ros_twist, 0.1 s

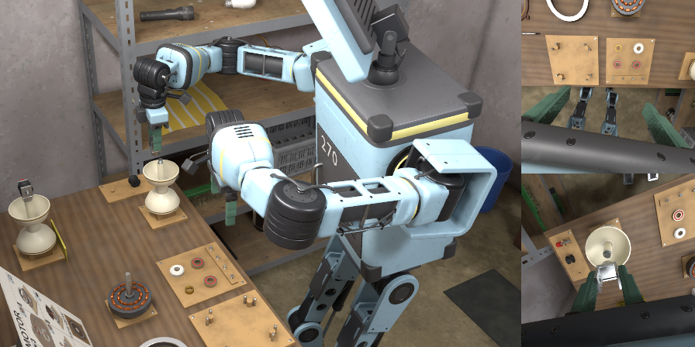R 458 -346 260, 0 -1 -100, -10 100 -1, 32. L 368 -3 298, 0 0 -100, 0 -100 0, 110. Base. Camera 689 1052 1199, -29 -75 -59, -95 32 6

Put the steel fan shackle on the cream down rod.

right_twist: {linear: {x: -0.027, y: 0.004, z: -0.023}, angular: {x: 0.00, y: 0.00, z: 0.00}}
right_gripper: {position: 0.000}
left_twist: {linear: {x: 0.000, y: 0.000, z: 0.000}, angular: {x: 0.00, y: 0.00, z: 0.00}}
left_gripper: {position: 0.110}
cmd_vel: {linear: {x: 0.000, y: 0.000}, angular: {z: 0.00}}
